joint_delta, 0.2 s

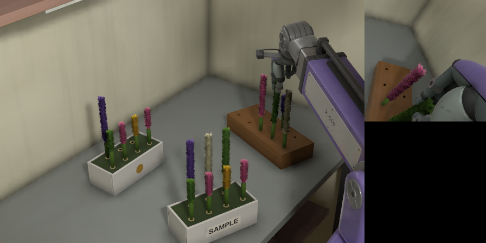R joints 40 100 27 -8 -64 13, 510 -404 226, 0 -1 -100, 61 -79 1, 8, tips 16 36 121, 24 60 122, 5 59 122, -8 30 73, -17 31 65. Torso joints 634. Camera -139 899 986, 52 -68 -52, -80 -59 -2

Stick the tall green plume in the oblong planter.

R500515503501485498492t502518492i498489497m500490496r500499496l501499496
